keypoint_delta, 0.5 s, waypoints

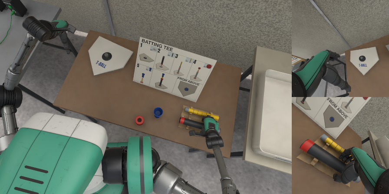R 329 1018 183, 1 100 2, 29 -3 96, 56, tips 15 12 124, 21 82 126, 4 82 125, -12 83 122, -27 85 109. L -343 669 508, 0 100 0, 4 0 -100, 96, tips 15 12 123, 21 -106 124, 4 -106 125, -13 -107 122, -28 -104 102. Base. Camera 1057, 0 94 33, 100 0 0

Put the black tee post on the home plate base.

R500501499507500526492501475t500514500i500485500m500485500r500485500l500485500 L500500500499501500499500500 B500500500
